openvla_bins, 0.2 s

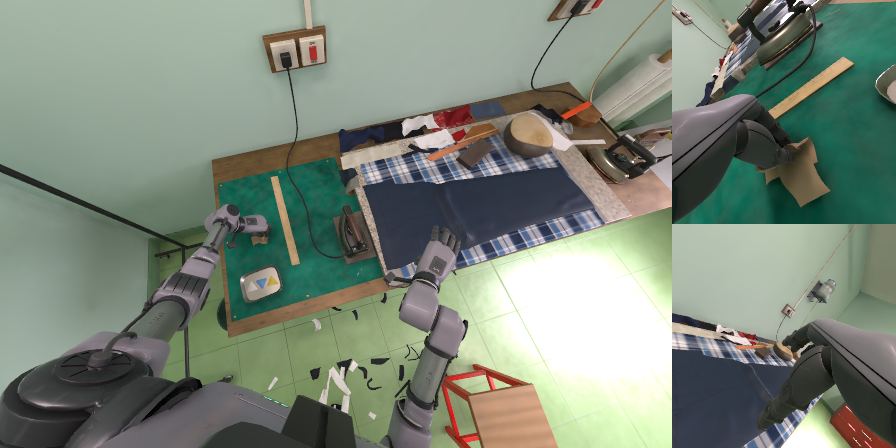R 271 67 658, 28 -13 95, 46 -85 -26, 96, tips 15 -12 123, 26 105 124, 5 106 125, -16 106 122, -40 102 103. L -316 46 991, 0 36 93, -94 31 -12, 0, tips 14 -38 126, 21 -52 126, 5 -52 126, -11 -47 122, -28 -48 109. Base. Camera 963, 0 -36 -93

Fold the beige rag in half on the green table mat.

128 128 128 128 128 128 255 128 128 128 128 128 128 128 128 128 128 128 128 128 128 128 129 128 128 124 120 131 0 128 128 128 128 128 128 128 128 128 128 128 128 128 128 128 128 128 128
